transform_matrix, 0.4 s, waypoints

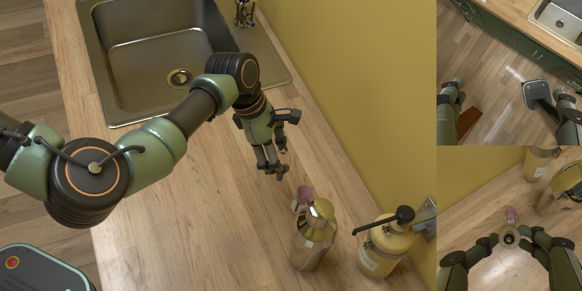R 418 -691 169, 9 -43 -90, -98 -21 0, 27, tips 0 -23 145, 12 21 147, -12 21 146. L 332 324 527, 32 -1 -95, -23 -97 -7, 126, tips 0 75 145, 12 -74 147, -12 -74 147. Camera -120 -820 966, 52 26 -81, 44 -90 0
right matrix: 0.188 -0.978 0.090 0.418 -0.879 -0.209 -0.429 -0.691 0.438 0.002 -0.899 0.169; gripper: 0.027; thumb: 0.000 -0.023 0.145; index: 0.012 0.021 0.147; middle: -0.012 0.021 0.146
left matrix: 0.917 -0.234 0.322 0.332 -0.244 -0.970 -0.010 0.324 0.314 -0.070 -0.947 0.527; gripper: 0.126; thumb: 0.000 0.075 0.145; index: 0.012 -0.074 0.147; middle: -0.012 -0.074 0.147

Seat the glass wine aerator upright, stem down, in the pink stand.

right matrix: 0.168 -0.983 0.078 0.423 -0.891 -0.185 -0.415 -0.739 0.423 0.000 -0.906 0.160; gripper: 0.012; thumb: 0.000 -0.014 0.142; index: 0.012 0.012 0.145; middle: -0.012 0.014 0.144
left matrix: 0.917 -0.234 0.322 0.332 -0.244 -0.970 -0.010 0.324 0.315 -0.069 -0.947 0.527
